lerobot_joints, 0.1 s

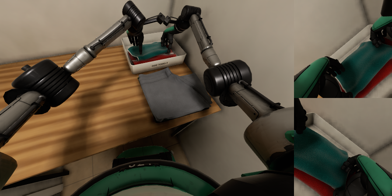R joints 73 13 -20 45 34 -71 -9, 737 -208 65, -6 6 -100, 96 26 -5, 57, tips 15 11 124, 21 82 125, 4 83 125, -13 83 122, -28 85 109. L joints 80 4 -61 63 28 -76 55, 685 -38 103, 7 -6 -100, -100 -6 -7, 57, tips 15 -11 125, 21 -83 125, 4 -83 126, -13 -83 122, -28 -86 110. Torso joints 202. Base. Head -7 49. Camera 151 -9 433, 51 -8 -86, -12 -99 2
{"right_j1.pos": 72.6, "right_j2.pos": 12.9, "right_j3.pos": -20.0, "right_j4.pos": 45.4, "right_j5.pos": 34.2, "right_j6.pos": -71.2, "right_j7.pos": -9.3, "right_grip.pos": 59, "right_thumb_x.pos": 15.2, "right_thumb_y.pos": 10.6, "right_thumb_z.pos": 124.4, "right_index_x.pos": 21.2, "right_index_y.pos": 82.4, "right_index_z.pos": 125.1, "right_middle_x.pos": 3.9, "right_middle_y.pos": 82.7, "right_middle_z.pos": 125.1, "right_ring_x.pos": -12.7, "right_ring_y.pos": 83.4, "right_ring_z.pos": 121.6, "right_little_x.pos": -28.0, "right_little_y.pos": 85.2, "right_little_z.pos": 109.2, "left_j1.pos": 80.1, "left_j2.pos": 3.9, "left_j3.pos": -61.3, "left_j4.pos": 63.1, "left_j5.pos": 28.3, "left_j6.pos": -75.9, "left_j7.pos": 55.4, "left_grip.pos": 59, "left_thumb_x.pos": 15.2, "left_thumb_y.pos": -11.0, "left_thumb_z.pos": 124.7, "left_index_x.pos": 21.2, "left_index_y.pos": -82.6, "left_index_z.pos": 125.5, "left_middle_x.pos": 3.7, "left_middle_y.pos": -82.8, "left_middle_z.pos": 125.6, "left_ring_x.pos": -12.8, "left_ring_y.pos": -83.3, "left_ring_z.pos": 121.8, "left_little_x.pos": -27.7, "left_little_y.pos": -85.6, "left_little_z.pos": 109.5, "t1.pos": 201.7, "forward.pos": 0.0, "left.pos": 0.0, "turn_left.pos": 0.0, "pan.pos": -6.8, "tilt.pos": 48.8}

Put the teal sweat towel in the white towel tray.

{"right_j1.pos": 72.7, "right_j2.pos": 12.6, "right_j3.pos": -20.1, "right_j4.pos": 44.6, "right_j5.pos": 34.1, "right_j6.pos": -70.9, "right_j7.pos": -9.4, "right_grip.pos": 59, "right_thumb_x.pos": 15.4, "right_thumb_y.pos": 10.5, "right_thumb_z.pos": 124.4, "right_index_x.pos": 21.2, "right_index_y.pos": 82.6, "right_index_z.pos": 125.1, "right_middle_x.pos": 3.9, "right_middle_y.pos": 82.6, "right_middle_z.pos": 125.2, "right_ring_x.pos": -12.7, "right_ring_y.pos": 83.9, "right_ring_z.pos": 121.6, "right_little_x.pos": -27.9, "right_little_y.pos": 85.2, "right_little_z.pos": 109.2, "left_j1.pos": 80.1, "left_j2.pos": 3.9, "left_j3.pos": -61.3, "left_j4.pos": 63.1, "left_j5.pos": 28.3, "left_j6.pos": -75.9, "left_j7.pos": 55.4, "left_grip.pos": 59, "left_thumb_x.pos": 15.5, "left_thumb_y.pos": -11.2, "left_thumb_z.pos": 124.7, "left_index_x.pos": 21.2, "left_index_y.pos": -82.0, "left_index_z.pos": 125.5, "left_middle_x.pos": 3.7, "left_middle_y.pos": -82.3, "left_middle_z.pos": 125.6, "left_ring_x.pos": -12.7, "left_ring_y.pos": -82.9, "left_ring_z.pos": 121.8, "left_little_x.pos": -27.6, "left_little_y.pos": -84.9, "left_little_z.pos": 109.5, "t1.pos": 201.7, "forward.pos": -0.1, "left.pos": 0.0, "turn_left.pos": 0.0, "pan.pos": -6.8, "tilt.pos": 48.8}
